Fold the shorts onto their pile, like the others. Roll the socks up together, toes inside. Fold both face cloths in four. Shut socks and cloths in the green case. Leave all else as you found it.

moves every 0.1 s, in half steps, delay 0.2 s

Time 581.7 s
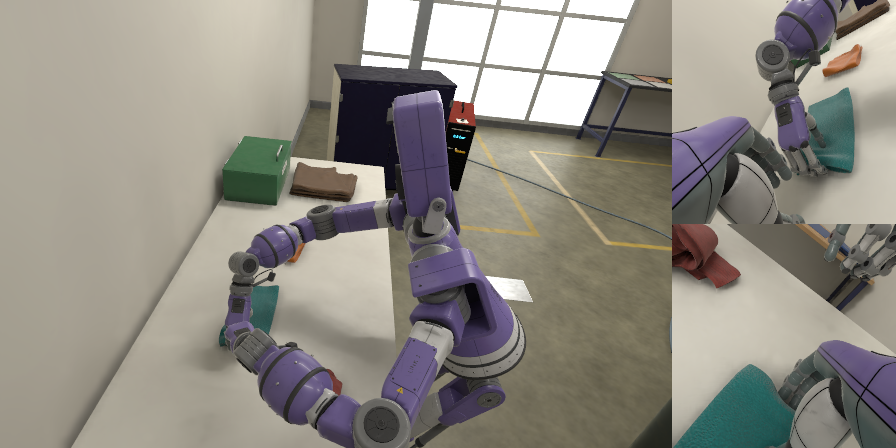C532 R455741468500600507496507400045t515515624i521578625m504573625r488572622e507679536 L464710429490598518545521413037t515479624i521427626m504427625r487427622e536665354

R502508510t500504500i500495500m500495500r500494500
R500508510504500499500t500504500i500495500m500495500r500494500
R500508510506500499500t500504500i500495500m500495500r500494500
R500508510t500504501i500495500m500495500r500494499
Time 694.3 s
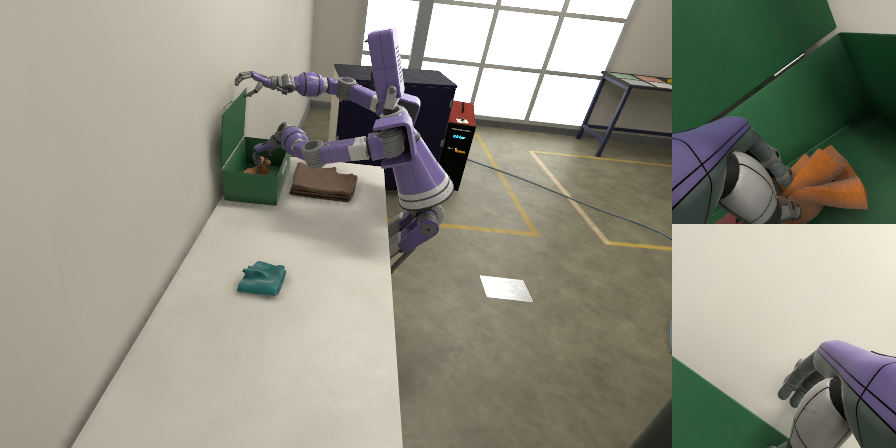C532 R404643751421556474447417483050t515514624i521579625m504579625r488580622e525641786 L429724725490599501599510495004t516465625i523445626m505446626r488453621e495675656

L504504499499500496500
L508510500498500492500
L512518499499500488500
L514522499499500486500
L514524499499500484500r500503498
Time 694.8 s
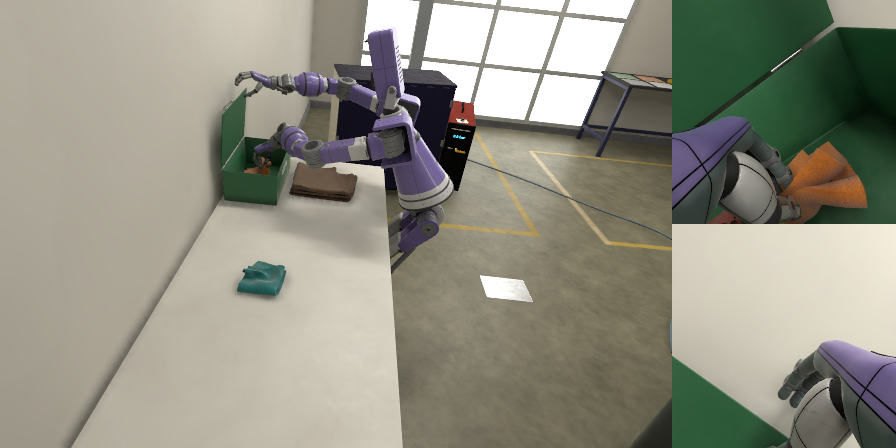C532 R404643751421556474447417483050t515514624i521579625m504579625r488580622e525641786 L430725725493600500600507495004t516465625i523445626m505447626r488453621e495675657

L514524499499500486500
L512526499499500486500
L512528498499500488500
L510524500500500490500
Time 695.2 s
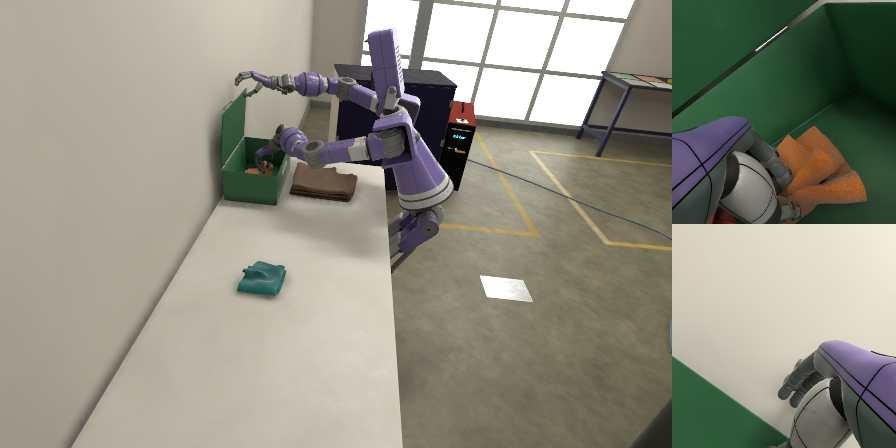C532 R404643751421556474447417483050t515514624i521579625m504579625r488580622e525641786 L433730724504600500600496495004t516465625i523445626m505447625r488453621e496676658

L508522500500500492500
L506516501501500494500
L504512499
L502506500500500498500
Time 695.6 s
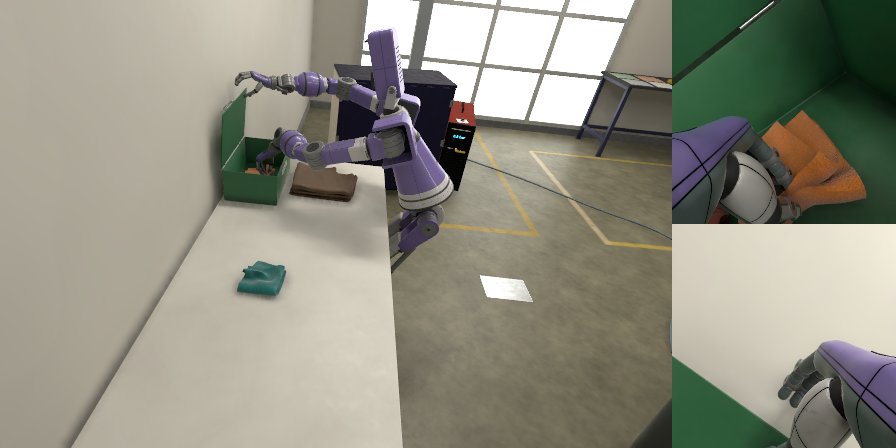C532 R404643751421556474447417483050t515514624i521579625m504579625r488580622e525641786 L436735724511599500599489495004t516466625i523446626m505447625r488453621e497678660

hold
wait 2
L500500500t503465484i497518492m499508496r500499500
L500498500t501488495i498500498m499493499r500491501
L500496500t499512499i499484500m499482500r499474502
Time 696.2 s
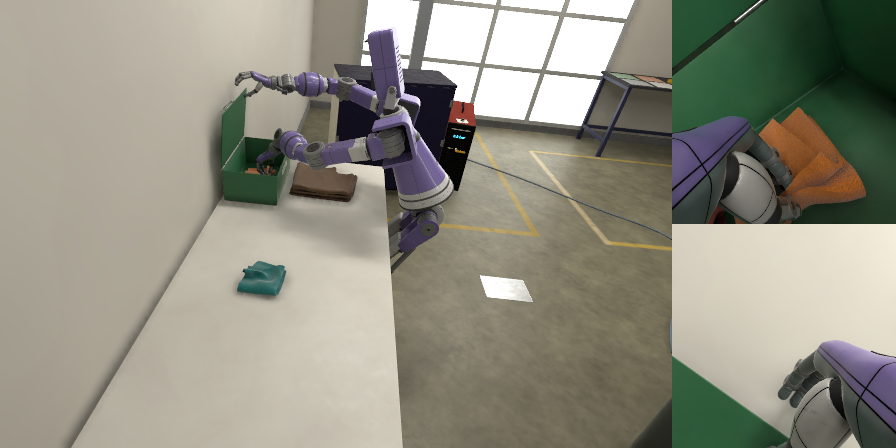C532 R404643751421556474447417483050t515514624i521579625m504579625r488580622e525641786 L436736724512599499599488495004t516465625i523446626m505447625r488453620e497678660

L500494500500500498500t499523499i499474499m500479500r499473501
L498494500t500526499i499475499m500482500r501480500
L498496500t500515500i499483499m500487500r501489499
L500496500t500504500i499491499r501494499
